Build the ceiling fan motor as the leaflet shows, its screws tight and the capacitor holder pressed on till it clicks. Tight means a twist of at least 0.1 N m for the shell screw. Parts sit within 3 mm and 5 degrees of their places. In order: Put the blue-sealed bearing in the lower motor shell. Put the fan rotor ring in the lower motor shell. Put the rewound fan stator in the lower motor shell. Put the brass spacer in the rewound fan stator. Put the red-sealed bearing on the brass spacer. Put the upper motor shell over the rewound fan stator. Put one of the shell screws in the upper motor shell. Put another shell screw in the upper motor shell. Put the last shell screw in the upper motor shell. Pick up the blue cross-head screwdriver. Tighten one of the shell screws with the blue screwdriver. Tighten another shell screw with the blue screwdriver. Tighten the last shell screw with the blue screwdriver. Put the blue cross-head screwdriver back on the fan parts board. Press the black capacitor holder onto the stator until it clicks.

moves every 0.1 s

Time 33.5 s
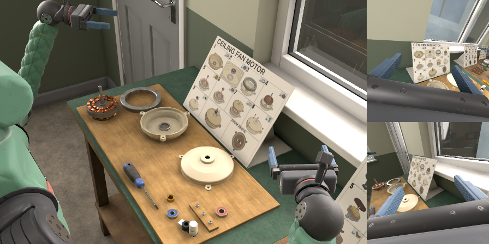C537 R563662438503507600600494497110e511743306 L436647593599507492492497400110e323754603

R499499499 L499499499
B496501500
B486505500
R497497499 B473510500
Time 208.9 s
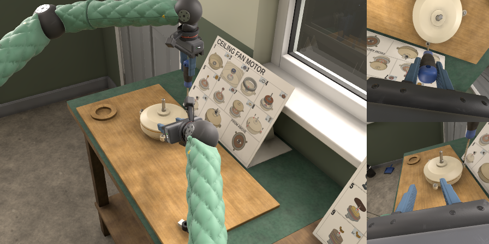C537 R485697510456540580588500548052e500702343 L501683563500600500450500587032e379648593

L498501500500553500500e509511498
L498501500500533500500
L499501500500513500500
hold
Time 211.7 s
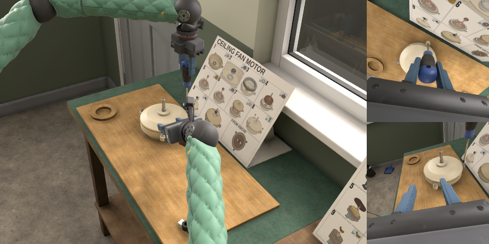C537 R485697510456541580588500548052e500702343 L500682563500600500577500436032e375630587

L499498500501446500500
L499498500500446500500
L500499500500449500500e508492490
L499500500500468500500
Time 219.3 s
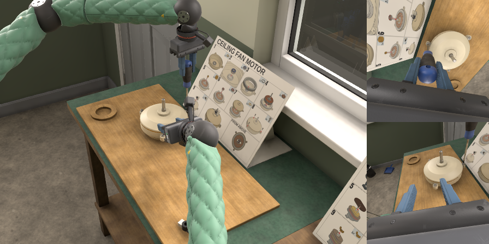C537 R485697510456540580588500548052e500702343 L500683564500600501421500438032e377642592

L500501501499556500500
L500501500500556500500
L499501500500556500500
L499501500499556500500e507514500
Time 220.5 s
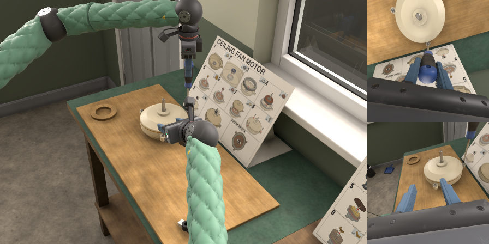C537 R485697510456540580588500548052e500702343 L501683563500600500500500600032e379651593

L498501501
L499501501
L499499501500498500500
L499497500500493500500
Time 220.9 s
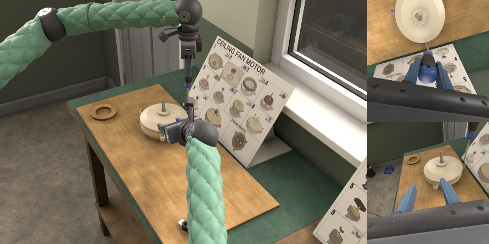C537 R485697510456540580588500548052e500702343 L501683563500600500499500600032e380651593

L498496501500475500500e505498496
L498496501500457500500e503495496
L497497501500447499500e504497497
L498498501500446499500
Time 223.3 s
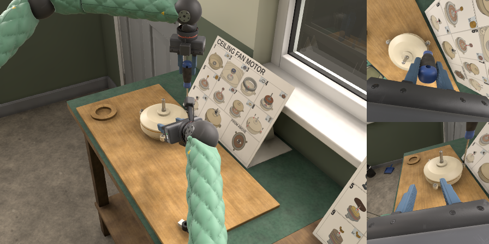C537 R485697510456540580588500548052e500702343 L500683563500600500598500480032e375626585

L499500501500467500500
L498502501500492500500
L498502500500521500500
L497501500500544500500e509516504
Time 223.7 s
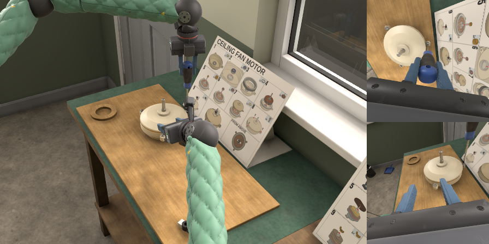C537 R485697510456540580588500548052e500702343 L500683563500600501600500505032e375626585

L497501501499554500500
L497501502499556500500
L498501501500555500500e509519504
L498501501500556500500
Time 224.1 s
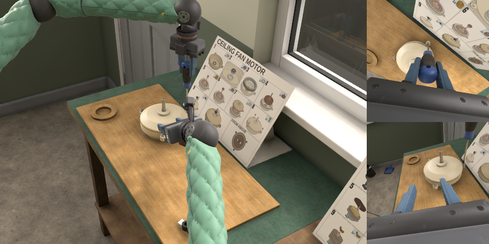C537 R485697510456541580588500548052e500702343 L500683563500600500580500440032e375631588

L498501501500556500500
L498501502500556500500e508517503
L498501502500555500500
L498501502500556500500
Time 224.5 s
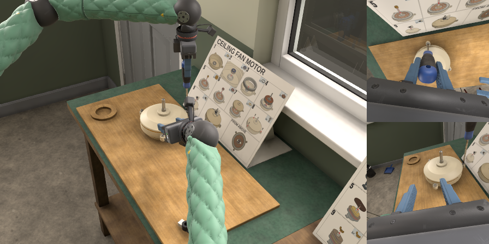C537 R485697510456540580588500548052e500702343 L500683563500600501501501400032e376636590

L499501502500556500500
L499501502500555500500e509514500
L499501501500555500500
L499501501500555500500
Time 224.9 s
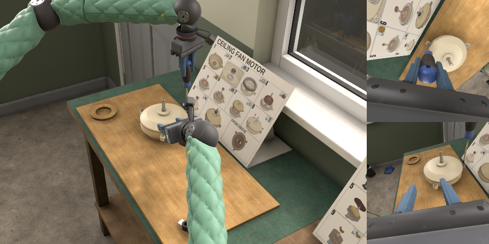C537 R485697510456540580588500548052e500702343 L500683564500600500428500431032e376641591

L500501501500555500500
L500501501499556500500e508515500
L500501501500555500500
L499501500500555500500
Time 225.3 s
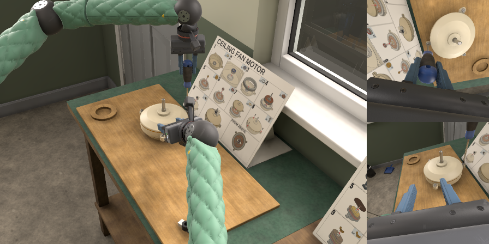C537 R485697510456541580588500548052e500702343 L500683564500600500400500505032e377645592

L500501500500556500500e508514499
L499501500500556500500
L499501499500557500500
L499501499500556500500e509512498
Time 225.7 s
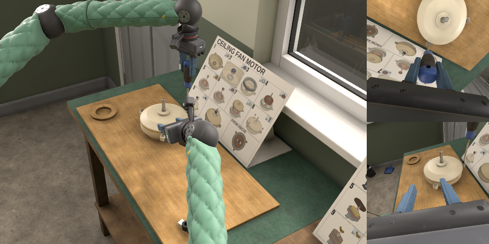C537 R485697510456540580588500548052e500702343 L501683564500600500436500577032e379649593

L499501499500555500500
L499501499500551500500
L499501499500534500500
hold
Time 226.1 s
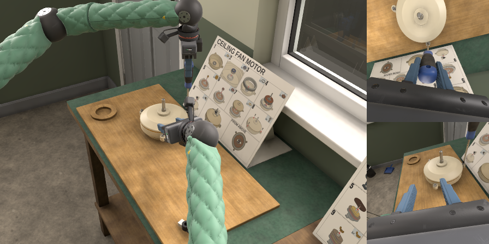C537 R485697510456540580588500548052e500702343 L501683563500600500498500600032e380651593

L498501500500503500500
hold
hold
L499499500500498500500
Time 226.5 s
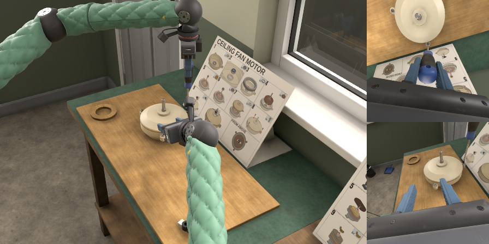C537 R485697510456540580588500548052e500702343 L501683563500600500500500600032e379651593

L499497500500493500500
L498496501500475500500e505497496
L498496501500457500500e504495496
L497497501500447499500e503496497
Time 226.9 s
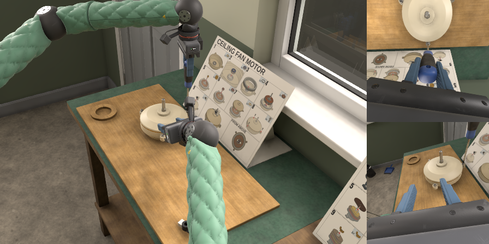C537 R485697510456540580588500548052e500702343 L501683564500600500465500594032e379649593

L498498501500446499500
L498498502500446500500
L498498501500445500500e506496495
L497499500500446500500
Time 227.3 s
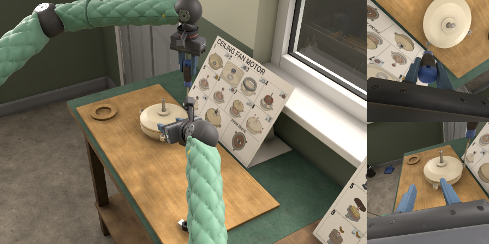C537 R485697510456541580588500548052e500702343 L501683564500600500408500540032e378646592

L497498500500446500500
L497498500500447500500e504494495
L498498500500445500500
L497498500500444499500
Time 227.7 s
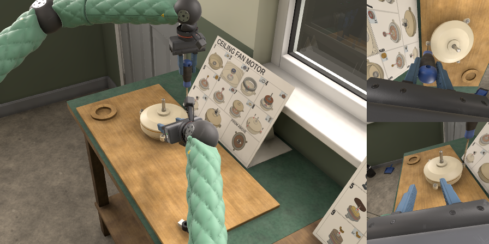C537 R485697510456540580588500548052e500702343 L500683564500600500408500461032e377642592

L498498499500445499500
L498498499500445500500e505493494
L498499499500446500500
L498498499500445500500
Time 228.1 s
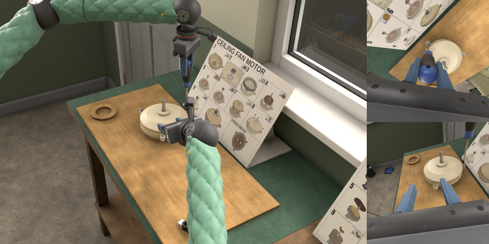C537 R485697510456540580588500548052e500702343 L500683564500600500465500407032e376638591

L498498499500445500500
L498498499500446500500e506492492
L499499499500445500500
L499498499500444500500
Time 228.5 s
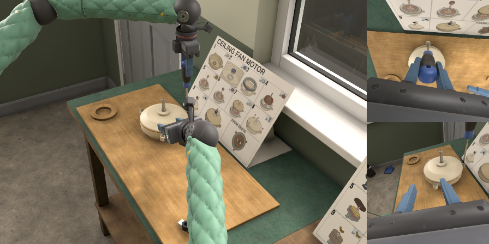C537 R485697510456541580588500548052e500702343 L500683563500600500545500411032e375633589

L499498499500447500500
L500498499500447500500e507491491
L500499500500446500500
L500498500500445500500
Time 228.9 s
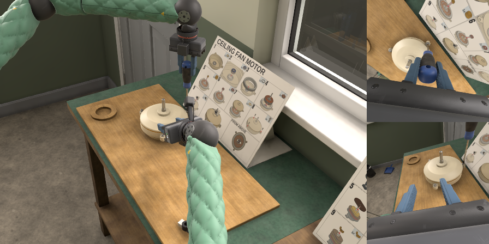C537 R485697510456541580588500548052e500702343 L500683563500600500592500460032e375628586

L500499500500449500500
L499500500500468500500
L498502500500491500500
L498501500500520500500
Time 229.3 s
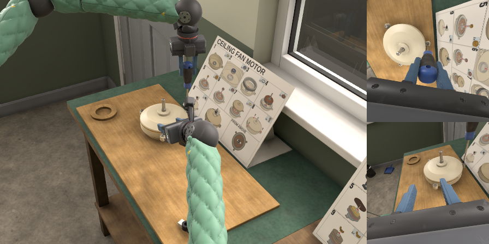C537 R485697510456540580588500548052e500702343 L500683563500600500599500516032e375625585

L497501501500543500500e509515503
L497501501499554500500
L497501501499555500500
L498501501500555500500
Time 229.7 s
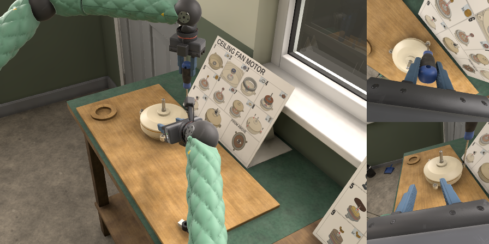C537 R485697510456541580588500548052e500702343 L500683563500600500586500449032e375630587

L498501501500556500500e508519504
L498501502499556500500
L498501502499556500500e508517503
L498501502499556500500
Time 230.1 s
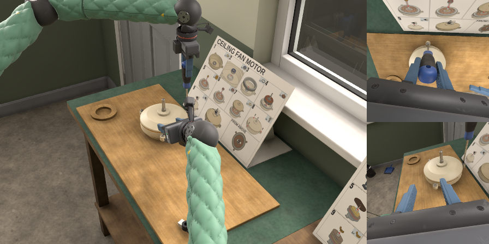C537 R485697510456540580588500548052e500702343 L500683563499600500522500402032e375635590

L498501502500557499500
L498501502500557499500
L499501502500555500500e510515500
L500501501500556500500
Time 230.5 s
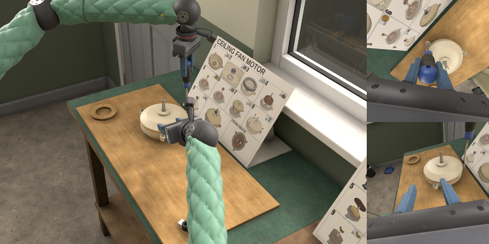C537 R485697510456541580588500548052e500702343 L500683564500600500444500417032e376640591

L500501501500556500500
L500501501500557500500e509515500
L500501501499557500500
L500501501499556500500
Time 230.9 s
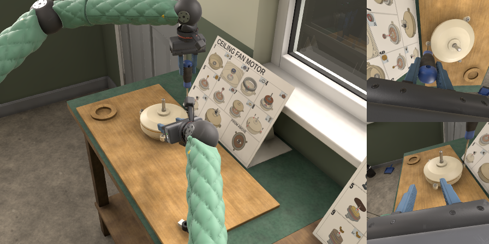C537 R485697510456540580588500548052e500702343 L500683564500600500401500485032e377644592

L499501500500556500500e509514499
L499501500500556499500
L499501499500555500500
L500501500500555500500e509512498
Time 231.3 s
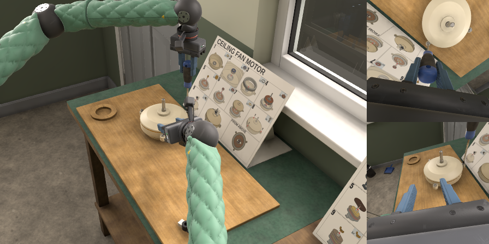C537 R485697510456540580588500548052e500702343 L501683564500600500415500553032e378648593

L500501499500557500500
L499501499500556500500
L499501499500553500500
L499501500499532500500
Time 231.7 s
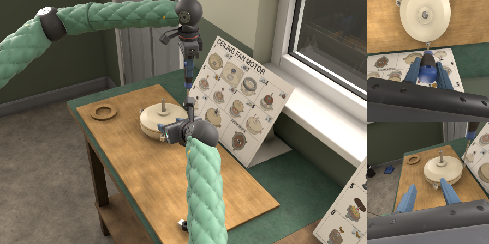C537 R485697510456540580588500548052e500702343 L501683563500600500489500599032e380651593

L498501500500512500500
L498501500
L498501500500501500500
hold
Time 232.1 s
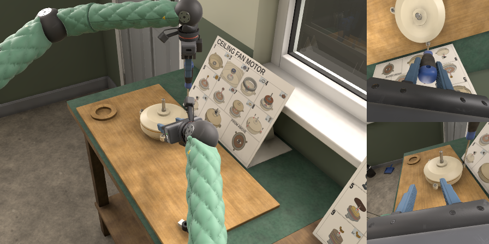C537 R485697510456540580588500548052e500702343 L501683563500600500500500600032e380652593

L499499500500499500500
L499497501500493500500e505499496
L498496501500475500500
L498496501500457499500
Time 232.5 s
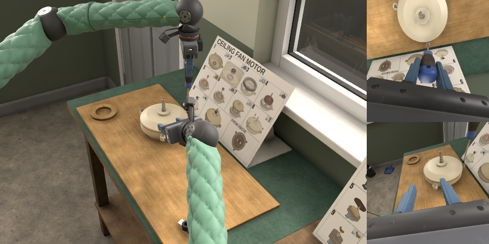C537 R485697510456540580588500548052e500702343 L501683563500600500483500598032e379650593

L497498501500448499500
L497498501500446500500e504496496
L498498501500446500500
L498498501500444500500
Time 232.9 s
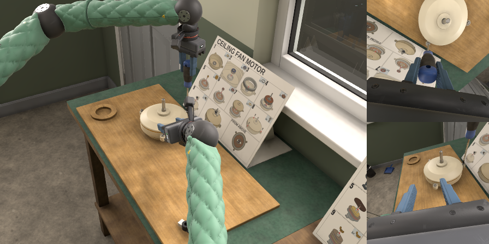C537 R485697510456541580588500548052e500702343 L501683564500600500418500558032e378647593

L497499501500445500500e504496496
L497498501500446500500
L497497500500446500500
L497499500500446499500e504495496
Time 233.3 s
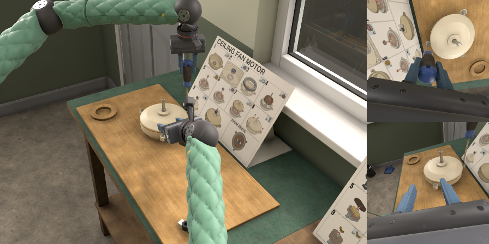C537 R485697510456540580588500548052e500702343 L500683564500600500402500480032e377644592

L497499499500445499500
L497498499500446500500
L498498499500445500500
L498499499500446500500e506493493
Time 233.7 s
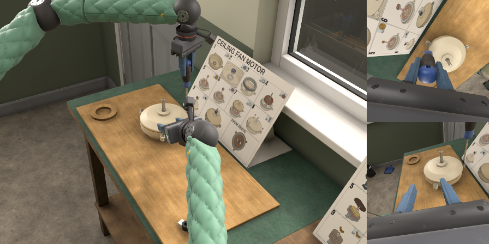C537 R485697510456540580588500548052e500702343 L500683564500600500447500415032e376640591

L498498499500445500500
L498498499500445500500
L499498499500446500500
L499498499500446500500e507492492
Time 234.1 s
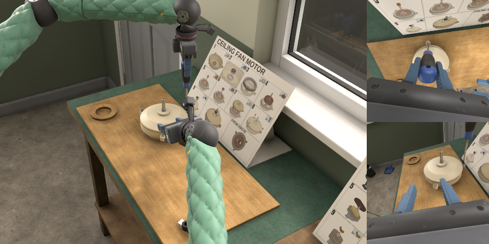C537 R485697510456540580588500548052e500702343 L500683563500600500526500403032e375635590

L499498499500446500500
L499498499500446500500
L500498499500446500500
L500499499500446500500e509490490
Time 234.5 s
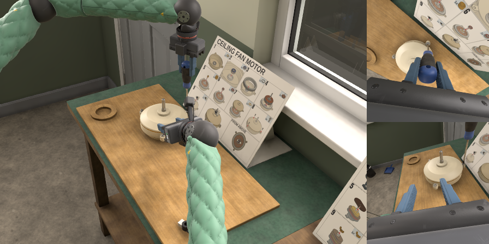C537 R485697510456540580588500548052e500702343 L500683563500600500582500443032e375630587

L500498499500445500500
L500498499500449500500
L499501501500469500500
L499502501500491500500
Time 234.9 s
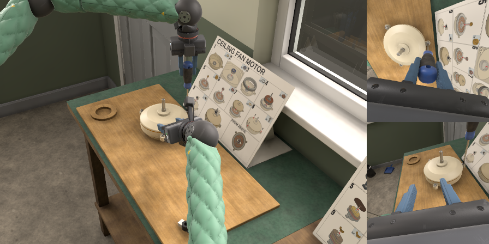C537 R485697510456540580588500548052e500702343 L500683563500600500599500517032e375625585

L498502500500521500500
L497501500500544500500
L497501501499554500500e508519505
L497501502499556500500
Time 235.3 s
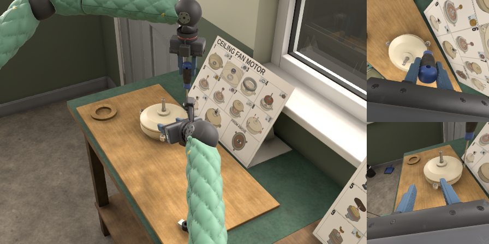C537 R485697510456540580588500548052e500702343 L500684562500600501597500476032e375629587

L497501501500556500500
L497501501500556500500
L498501502500556500500e508518503
L498501502499557500500
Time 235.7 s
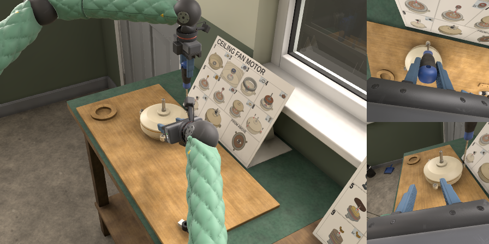C537 R485697510456540580588500548052e500702343 L500684563500600501548501412032e375634589

L498501502500556500500
L498501502500558500500e508516502
L499501502499556500500
L499501502499557500500
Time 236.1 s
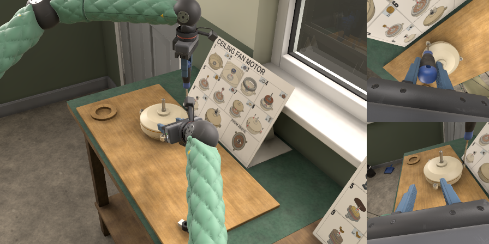C537 R485697510456540580588500548052e500702343 L500684563500600500469500405032e376639591

L499501502500557500500
L499501502500557500500e509515500
L500501501500557500500
L500501501500556500500
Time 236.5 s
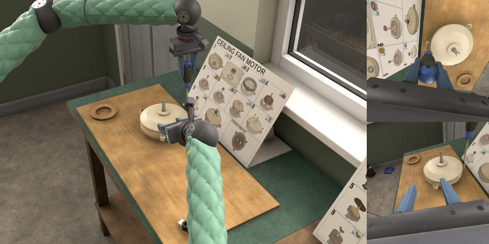C537 R485697510456540580588500548052e500702343 L500684564500600500405500469032e377644592

L500501500500557500500e510513499
L500501500499557500500
L500501500500558500500
L500501500500554500500
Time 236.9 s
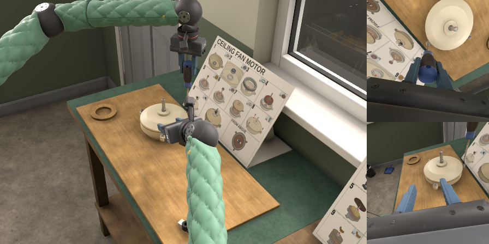C537 R485697510456540580588500548052e500702343 L501684564500600500412500548032e378647593

L499501500500535500500
Le507505497
L498501500500505500500
hold
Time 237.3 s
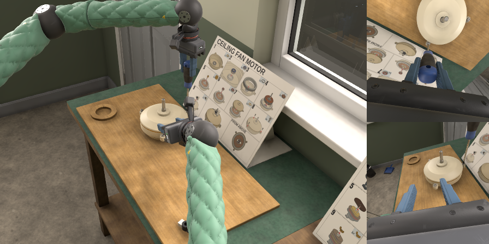C537 R485697510456540580588500548052e500702343 L501684564500600500430500571032e379648593

L499501500500503500500
L498501500500501500500
L498500500500496500500
L498499500500490500500
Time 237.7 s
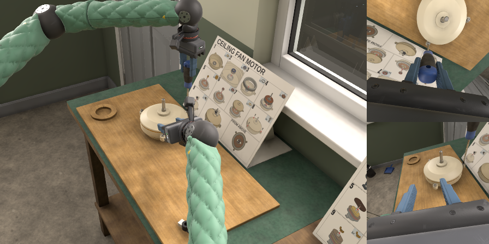C537 R485697510456540580588500548052e500702343 L501684564500600500428500569032e379648593

L498496500500492500500
L498491500500496500500
L497484500500496500500
L495479500500492499500
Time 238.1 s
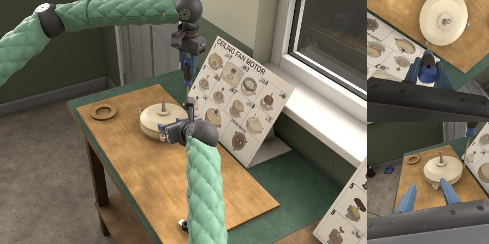C537 R485697510456541580588500548052e500702343 L501681564499600500422500562032e379647592

L489477500500487499500
L481477500500484500500
L471484500500483500500e484493507
L463492501500482500500e477496512
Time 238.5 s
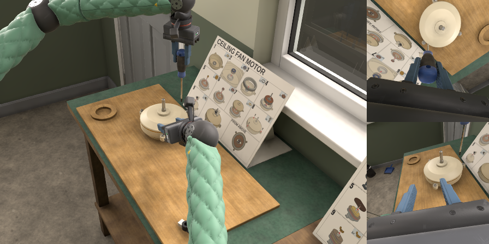C537 R485697510456540580588500548052e500702343 L493673564500600500410500543032e372642594

L457496502499482500500e471502516
L455499501499482500500e470503516
L455499501500482500500e470502514
L456499500500482501500e470503513
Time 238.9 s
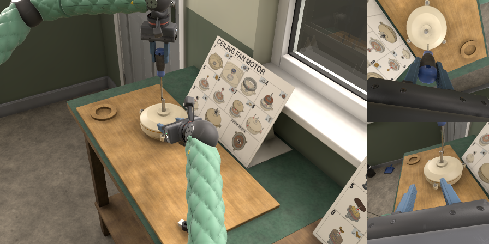C537 R485697510456541580588500548052e500702343 L475672564501600501402501518032e356641602

L457503500499482501500e470507513
L461508500499484500500e472506511
L474513501500489500500e483509508
L488514500e496509504
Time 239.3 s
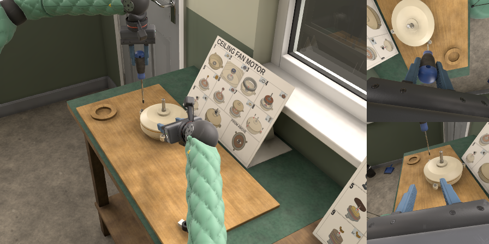C537 R485697510456541580588500548052e500702343 L461675564501600500400501496032e342643607

L497510499500499501500
L499503499
hold
hold
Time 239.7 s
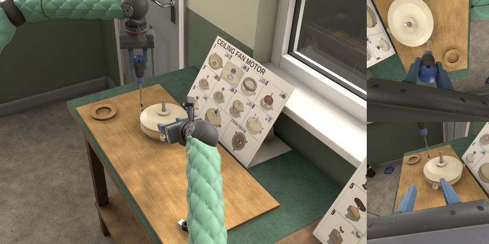C537 R485697510456541580588500548052e500702343 L459679565500600500400500494032e342644607

L498497499500479500500
L498498499500457500500
L498498499500449500500e502492497
L498498499500449499500
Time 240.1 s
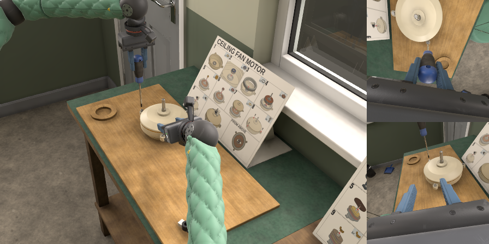C537 R485697510456541580588500548052e500702343 L459679565500600500415500447032e341642607

L498498498500449499500
L498499498500449500500e504492496
L499499498500449500500
L499497498500448500500e504488494
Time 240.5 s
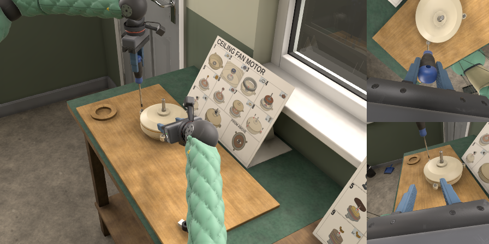C537 R485697510456541580588500548052e500702343 L458679564500600500465500406032e339637606

L499498498500448500500
L499497498500449500500
L499499498500449500500e505489494
L500498498500449500500
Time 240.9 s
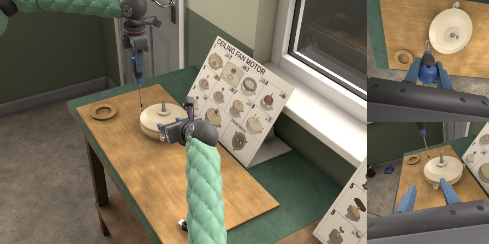C537 R485697510456541580588500548052e500702343 L458679563500600500549500413032e338632604

L500498498500449500500
L500498498500449500500e507488493
L500498499500448500500
L500498499500448500500
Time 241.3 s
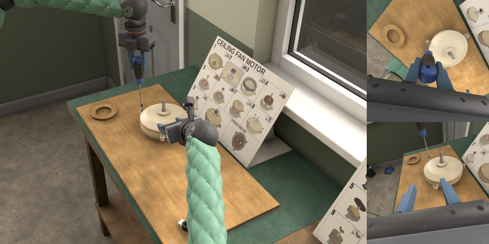C537 R485697510456541580588500548052e500702343 L459679563500600500592500461032e338626601

L500499499500448500500e507488492
L501498500500453500500
L500497500500470500500
L499498499500489500500
